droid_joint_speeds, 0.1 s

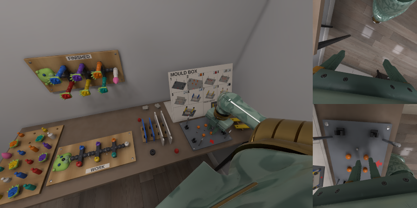R joints -31 44 35 120 94 -120 -46, 240 -494 45, 0 0 -100, -100 7 0, 22. L joints 14 117 -46 135 98 -51 130, 252 436 131, 2 -2 -100, -99 13 -2, 110. Torso joints 339. Base. Head -36 44. Camera 131 -48 579, 58 -42 -70, -59 -81 0

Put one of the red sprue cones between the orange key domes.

[0.35, 0.62, -0.55, 0.27, 0.33, -0.03, 0.29, 0.80, 0.01, 0.01, -0.02, 0.01, -0.01, 0.01, 0.00, 0.00, 0.000, 0.000, 0.000, 0.00, 0.00, 0.00]
